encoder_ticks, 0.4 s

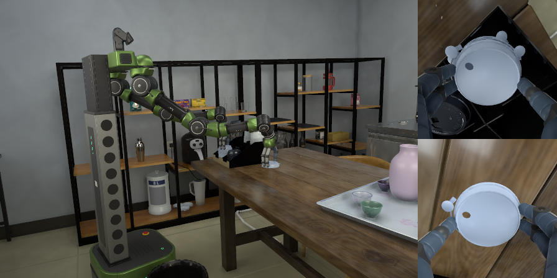R joints 45 46 52 35 -78 119, 603 -659 844, 0 0 -100, -97 -26 0, 78, tips 0 -48 146, 12 47 147, -12 47 147. L joints -42 55 39 -38 -83 -105, 640 -199 869, 0 0 -100, 85 52 0, 77, tips 0 47 146, 12 -47 147, -12 -45 147. Torso joints 549. Base. Camera -600 -1863 1276, 55 82 -17, 83 -56 -5
2562,2574,2639,2444,1161,3398,78,0,-48,146,12,47,147,-12,47,147,1566,2673,2497,1612,1104,852,77,0,47,146,12,-47,147,-12,-45,147,549,0,0,2048

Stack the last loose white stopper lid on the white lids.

2562,2575,2637,2444,1162,3398,63,0,-38,145,12,39,147,-12,39,147,1566,2674,2477,1610,1120,863,62,0,38,146,12,-39,147,-12,-39,147,549,0,0,2048
